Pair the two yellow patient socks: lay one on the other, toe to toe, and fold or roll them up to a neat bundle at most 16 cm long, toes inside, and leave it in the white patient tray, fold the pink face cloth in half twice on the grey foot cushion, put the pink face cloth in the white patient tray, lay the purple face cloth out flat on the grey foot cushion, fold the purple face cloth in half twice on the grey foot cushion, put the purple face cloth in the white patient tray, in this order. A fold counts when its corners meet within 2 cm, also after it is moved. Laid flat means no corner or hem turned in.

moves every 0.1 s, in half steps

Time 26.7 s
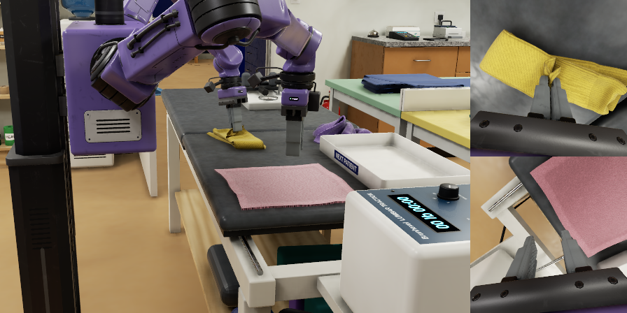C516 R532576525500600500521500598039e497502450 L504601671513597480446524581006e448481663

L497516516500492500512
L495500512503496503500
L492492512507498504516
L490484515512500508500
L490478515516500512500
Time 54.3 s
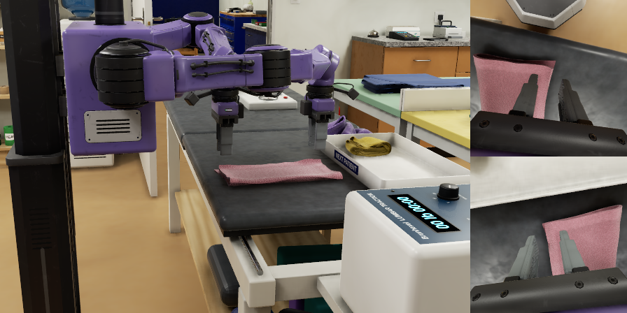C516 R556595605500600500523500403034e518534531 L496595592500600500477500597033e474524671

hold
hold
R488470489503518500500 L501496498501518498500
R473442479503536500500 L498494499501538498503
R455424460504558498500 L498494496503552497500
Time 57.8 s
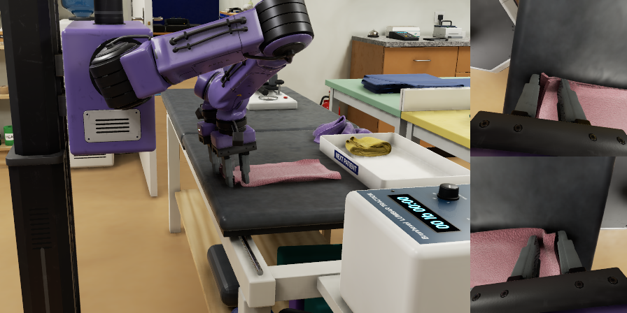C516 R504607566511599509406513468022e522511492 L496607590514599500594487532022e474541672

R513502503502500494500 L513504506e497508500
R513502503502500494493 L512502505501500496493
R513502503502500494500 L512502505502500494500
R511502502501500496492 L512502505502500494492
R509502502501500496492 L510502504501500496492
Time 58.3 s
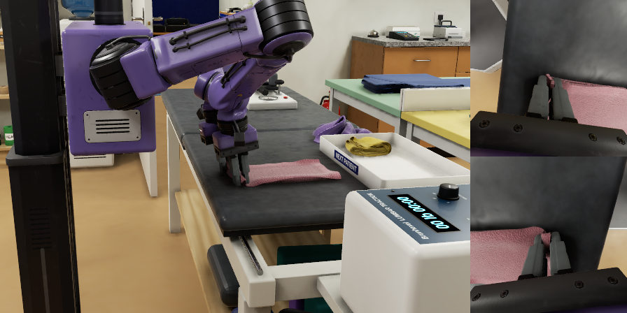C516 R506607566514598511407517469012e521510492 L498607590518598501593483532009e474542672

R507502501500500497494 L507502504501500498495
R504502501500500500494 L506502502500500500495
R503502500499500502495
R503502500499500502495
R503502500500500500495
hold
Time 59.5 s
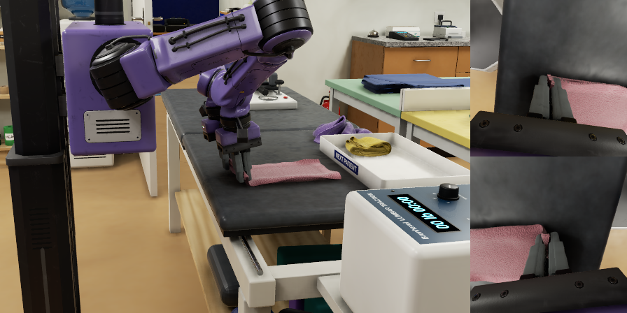C516 R509604567513599510406515469008e521509490 L500603591516599500594484532007e474539673

R549406508494502519500e487476467 L552402511494502519500e502450501
R560402510493502520500e489480477 L563400513494502522500e505450497
R570408514493500520500e492486491 L575404515494502522500e511456488
R585422516491500522500e500496506 L588420519493502520500e519466479
R595438520493502520500e506506521 L599436521493502520500e525476474
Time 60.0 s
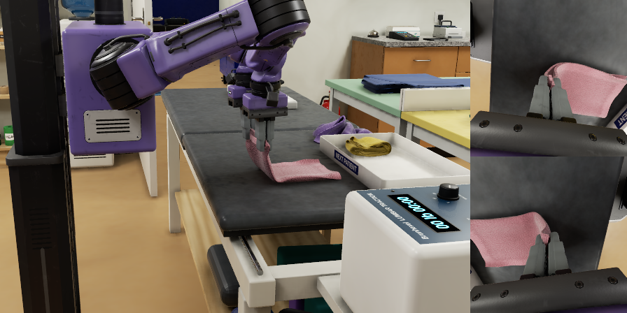C516 R521585569499600505405501469008e519505486 L513584594502600496595499531007e475530671

R605464520494502522500e514520536 L608462523493502520500e533490465
R609490521494502522500e517532550 L612488524493502520500e541504456
R608520520493502520500e521546561 L611520523493502520500e545520449
R600544519493502520500e521558569 L605546523493502520500e546534445
R585562516493502517500e520566568 L591566521494500519500e545542446
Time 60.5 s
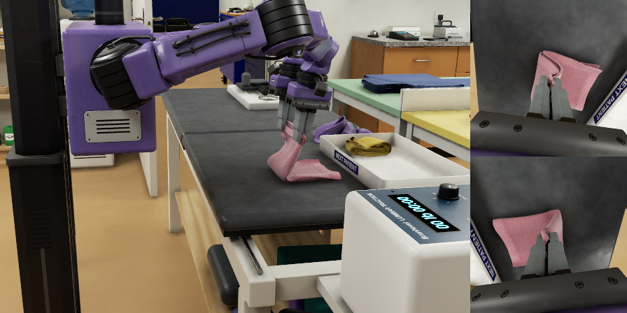C516 R543583573483599501406484471008e522512496 L536582598487599491595515529007e484531662

R569570513494502516500 L575574518495500517500e539548444
R550566510495500512500 L555572514497500513500e532542451
R536556505496500510500 L537560509498500511500
R521538503 L520540507
hold
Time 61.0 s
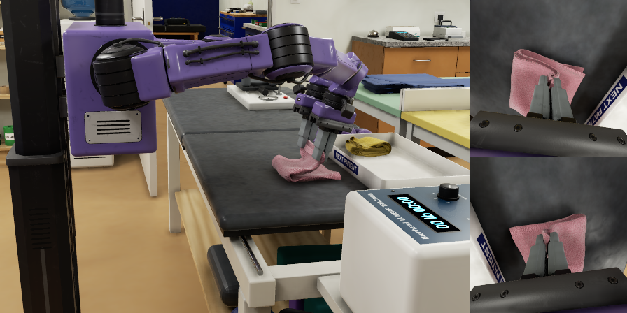C516 R554595575474596498408474472007e524524507 L547594601477596487592526528007e490538653

L502510501
hold
hold
hold
R509520502501500493500 L506524502502500494500
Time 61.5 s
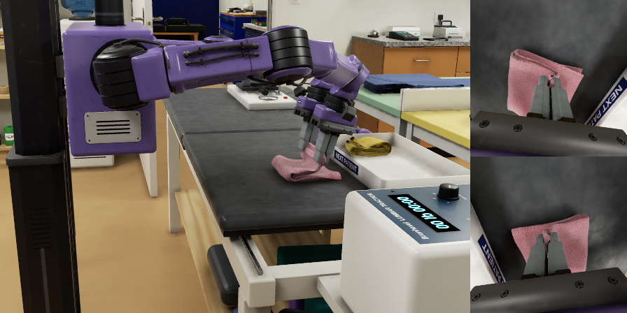C516 R554596576474596498408474472007e524524508 L548595601477596488592526528007e490539653

R517540505503500487500 L512542505503500487500
R522552506503500484500 L513554506506500484500
R519550506505498486505 L513550506506500484505e491530508
R516536503502498489500 L512536505505500488500e495522503
R514520505502500491505 L513520503502500491506
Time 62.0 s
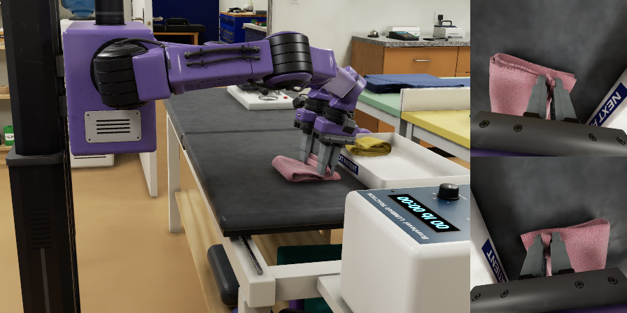C516 R557604577482598500406483471013e525527508 L550604601486599491594516529012e489543654

R514508505502500491500 L514512505501500493500
R517504505502500491511 L516506506502500491511
R517502505505500488500 L517504505505500488500
R517502505505500486511 L517502505505500486511
R517500505506500481500 L517502505506500481500
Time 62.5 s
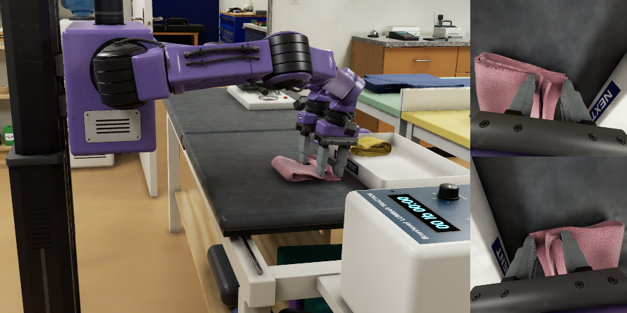C516 R561605577489599502405490471040e525527507 L553605602492599492595510529041e489543654

R517498505506500481509 L516500506507500480508
R513498503505500486500
R507498501 L506500502
R503488500 L504490501501500496500
R502474501 L503476500
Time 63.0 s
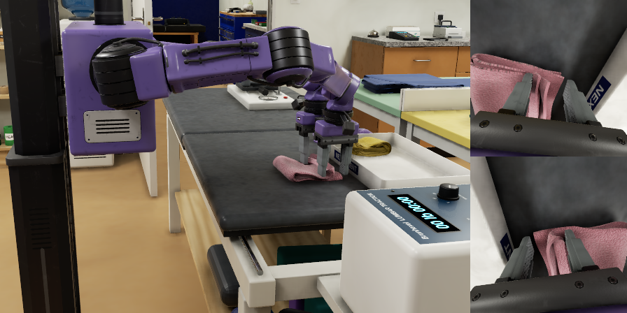C516 R563604578498600505404500471049e525525505 L555604603501600495596501529049e488543656

R502452501 L502454501e498484506
R500440500e497474492 L500440500
R500450500 L500448500
R498472499
hold
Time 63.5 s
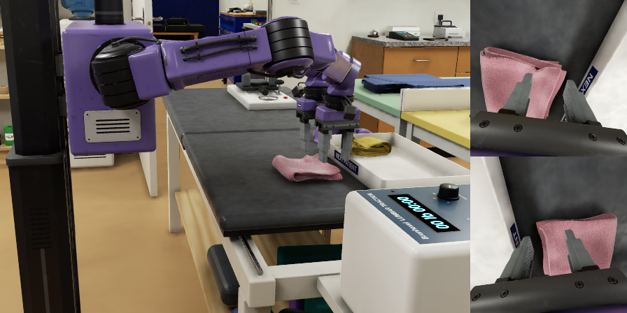C516 R563595578498600505404500471049e524520504 L555595603502600495596500529049e488539656

hold
hold
hold
L529506504501500493460
L556514509503500487460
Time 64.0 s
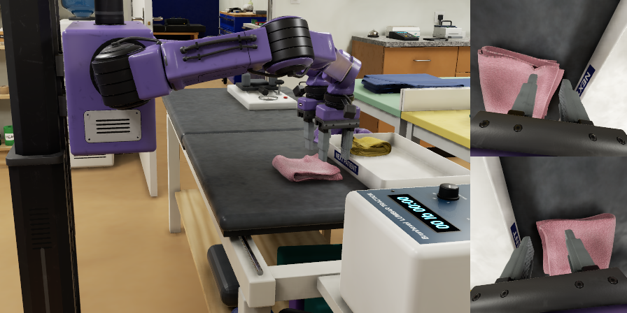C516 R563595578498600505404500471049e524520504 L557595603503600496596498529020e488539656

L567534511505500483471
L559550509503500484500
L539558507502500489500
L517554505e499532492
L497538500
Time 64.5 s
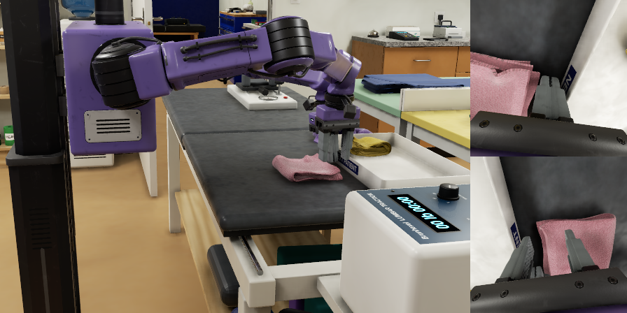C516 R563595578498600505404500471049e524520504 L566605605511599497595490529002e490543651

L481520497
L473508495
L473498495
L483476495
L496454499
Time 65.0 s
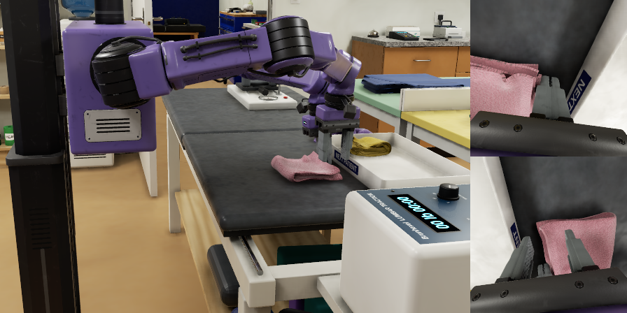C516 R563595578498600505404500471049e524520504 L562605604512599497595489529002e488544654

L500438500e502472504
L500436500e499474504
L498454499
L498474499
hold
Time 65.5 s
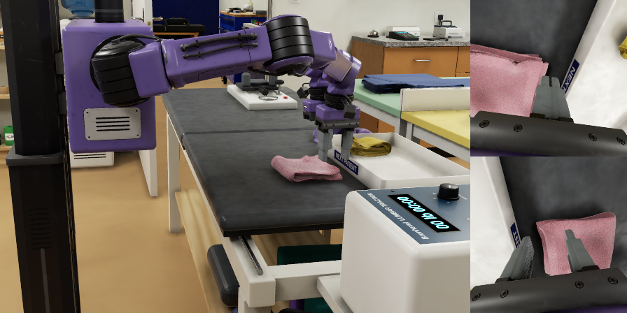C516 R563595578498600505404500471049e524520504 L562595604512599497595489529002e488539655

hold
hold
R501510508500508506488 L487510499498506511540
R502522515498516511500 L477522499494514522500
R501536517497520516500 L473534497492518530500
R501542511498518514500 L479542497492518530500
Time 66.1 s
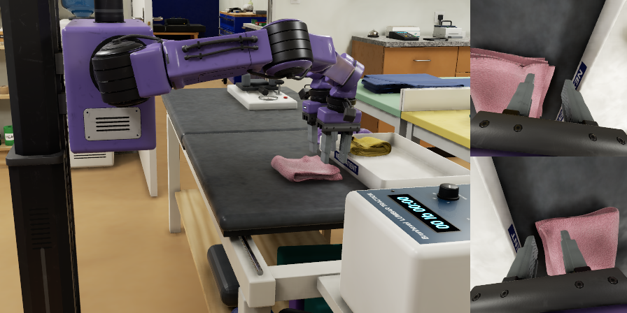C516 R563598580494600504403495477037e524522508 L559598604502600495597499524042e489540654

R499540504e502536515 L486544498494512522500
R497534500499506504500e500528506 L491542498
R494524500499502504500 L493530499499502507500
R492510501499500504493 L491514498499502504491
R490504499500500506500 L489506498499500507500
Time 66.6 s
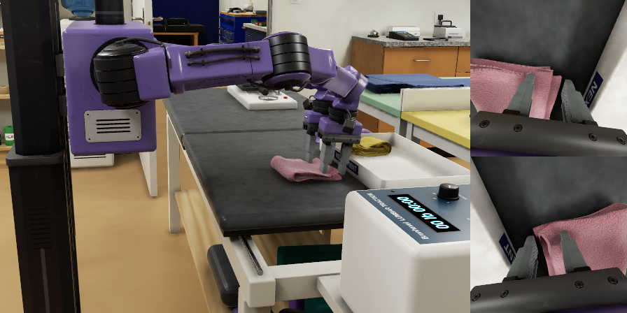C516 R562604580488599504402489482031e524527510 L557605603491599492598510518039e490544650

R489500498499500507490 L487502497499500507486
R490500496499500507500 L487502497499500507500
R489500498499500507493 L489502498499500507490
R489500498499500507500 L487500499499500507500
R489500498499500507492 L487500499498500509492
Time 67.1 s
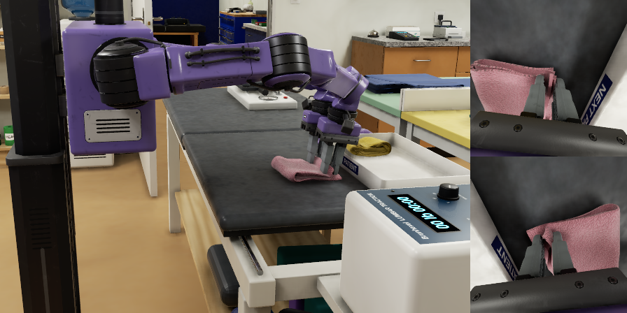C516 R560604580484599504403485482016e524528510 L555605603486599491597515518016e490544650

R491498498498500506492 L490500499499500507492
R496498499497500503493 L493502499499500504495
R498500499499500502493 L496502499502500501495
R498500499500500500494 L497502500500500500495
hold
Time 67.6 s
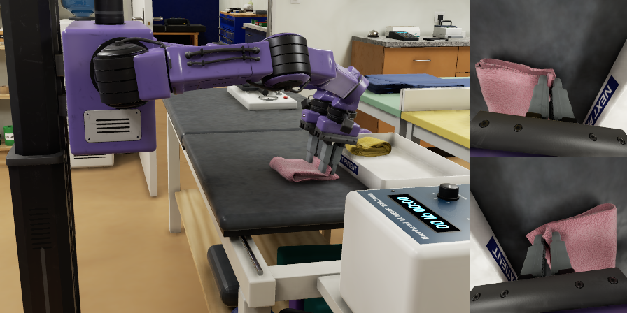C516 R559604580481598503403482482013e524528511 L553604603484598491597518518008e491543650

hold
hold
hold
hold
R493486499 L492488501
R484472497 L483474498e495492514
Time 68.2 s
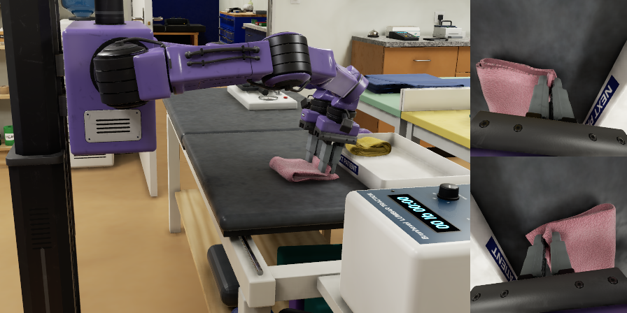C516 R558603580481598503403482482013e524527510 L553603603484598491597518518008e490543651

R478460494 L479462497e490486520
R477460496 L477460496e493486517
R484472497 L484472497
L491486498
hold
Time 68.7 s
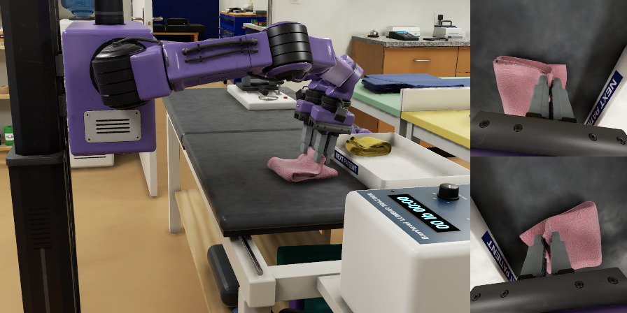C516 R555597579482598503403482482013e524523507 L549598602484598491597518518008e489541654

R500498500
hold
hold
hold
R509512502 L509512502
R516524503 L517524505
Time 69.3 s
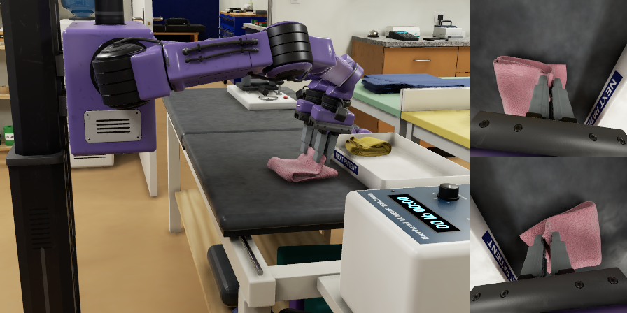C516 R555597579481598503403482482013e524523507 L550598602484598491597518518008e489541654

R521530503 L522530506
R521530503 L521528503500500500510
L516520503500500500504
R507510501 L511510502500500500507
L509504502
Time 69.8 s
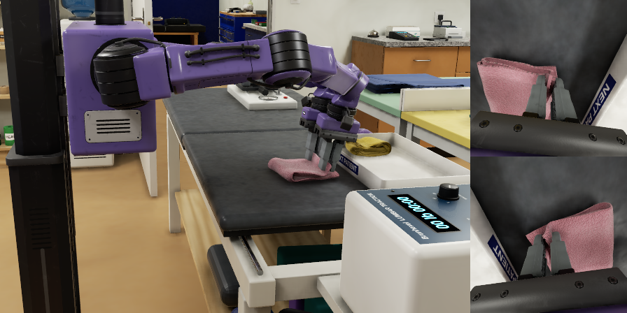C516 R559602580481598503403482482013e524526510 L553603603483598491597518518017e490543650

L509502502
L507500501
L504498501501500498497
L501498498
hold
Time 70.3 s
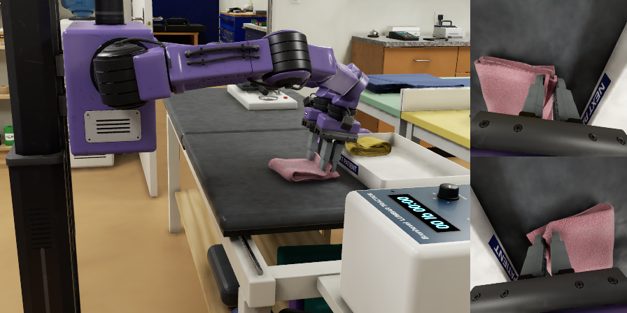C516 R559602580481598503403482482013e524527510 L555603603484598491597518518018e491543649

L500500500500500500500
hold
hold
hold
L500500500500500500503
hold
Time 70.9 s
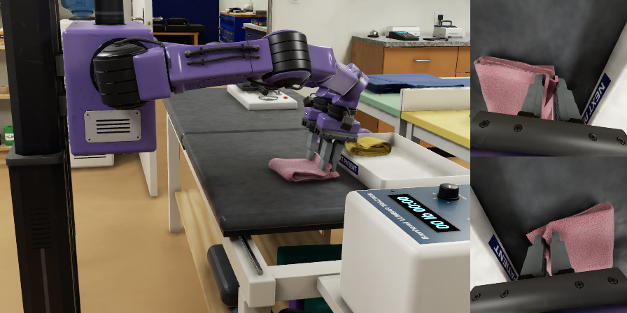C516 R559602580481598503403482482013e524527510 L555603603484598491597518518021e491543649

L500500500500500500497
hold
hold
L504500501500500500511
L507500501
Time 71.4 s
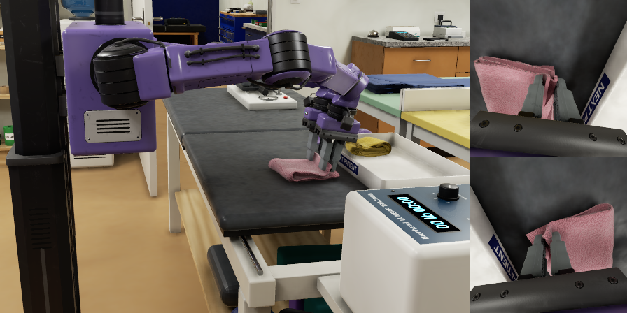C516 R559602580481598503403482482013e524527510 L555603603484598491597518518030e491543649

L507500501
hold
hold
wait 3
L498500499501500493500
L496498499502500486496
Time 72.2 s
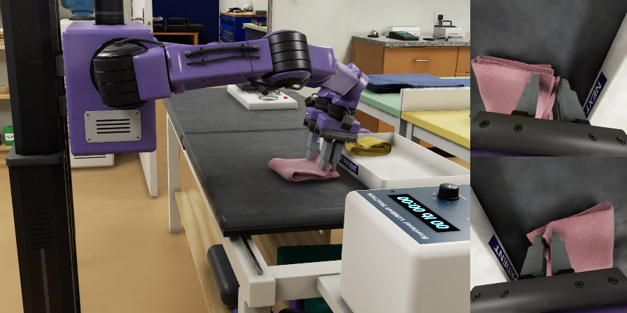C516 R559602580481598503403482482013e524527510 L556603603484598491597517518030e491543649

L493498499503500481500e480506535
L493498499503500481493
L491498498503500484500
L491498498502500489492
L490498496
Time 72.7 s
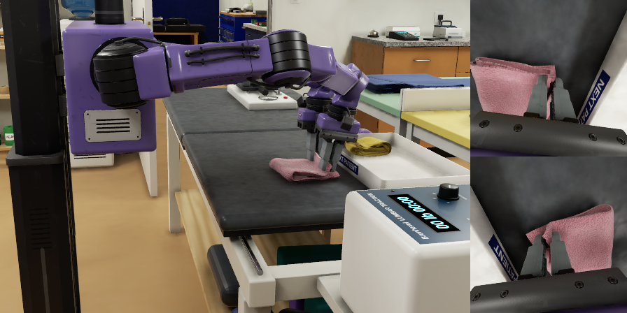C516 R559602580481598503403482482013e524526510 L554603603496600493598505518012e488543655

L491500498
L493500499
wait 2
L500500500500500500494
L500500500500500500494
L500500500500500500494
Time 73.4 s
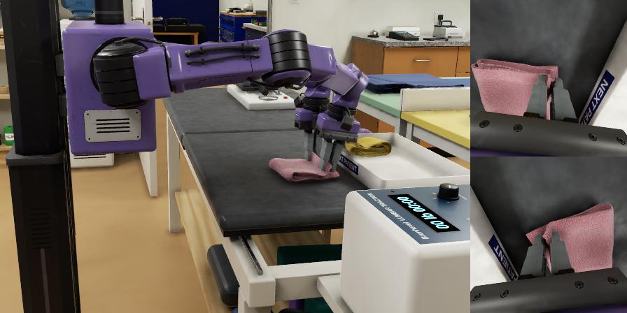C516 R559602580481598503403482482013e524526510 L553603603497600493598504518012e487543656

hold
hold
hold
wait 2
R497488500501500496500 L497488500499500504500
R493476499502500491500 L493474499498500509500
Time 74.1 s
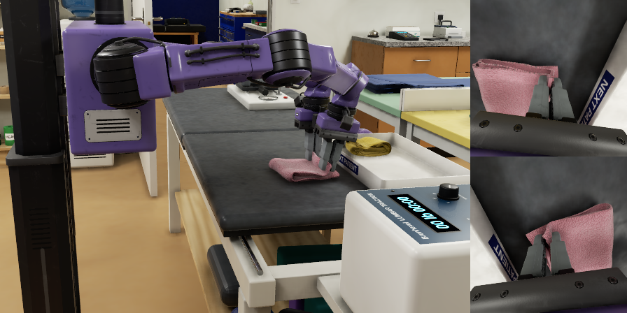C516 R559601580483598503403483482013e524526510 L553602603496600493598505518008e487543656

R491468498502500489500 L491466498498500511500
R489468498502500489500 L491464498498502511500
R494478498 L494476498
hold
hold
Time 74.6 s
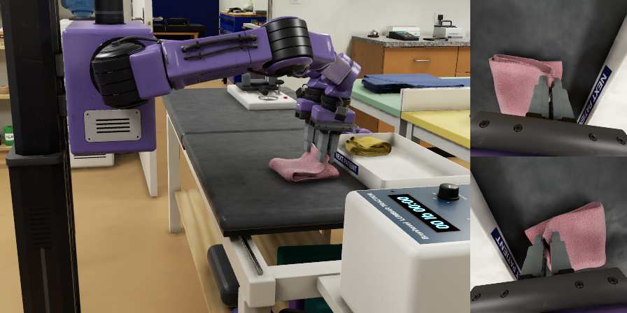C516 R557597579488599504402489482013e524521506 L552597602491599492598510518008e488539655

hold
L500500500500500500504
L503500500500500500511
L506500502
L507500501
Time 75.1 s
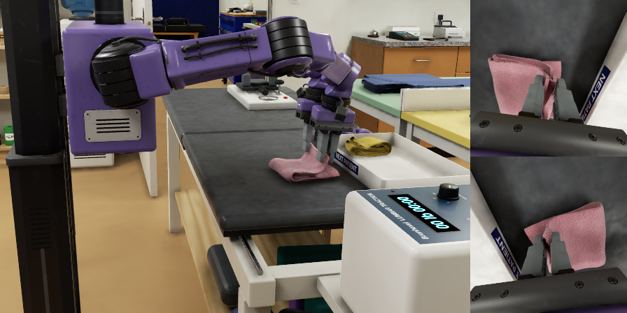C516 R557597579488599504402489482013e524520506 L552597602491599492598511518019e488539655

L504500501502500501497
L503500500
hold
hold
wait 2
L500500500498500499503
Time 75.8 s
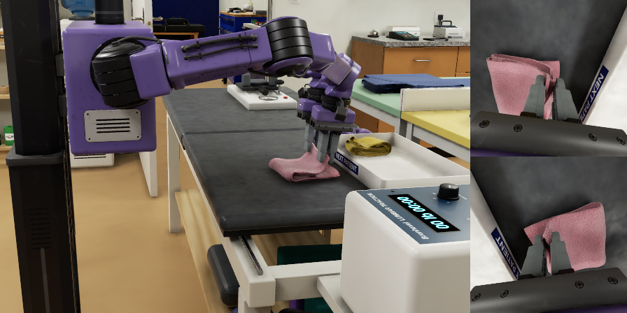C516 R557597579488599504402489482013e524521506 L553597602490599493598511518016e489539654

hold
hold
L500500500500500500497
hold
hold
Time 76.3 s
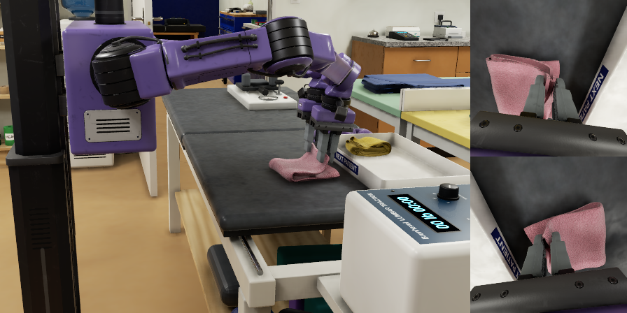C516 R557597579488599504402489482013e524521506 L553597602491599492598511518017e489539654

hold
L504502501500500500514
L509504502
L509504502
hold
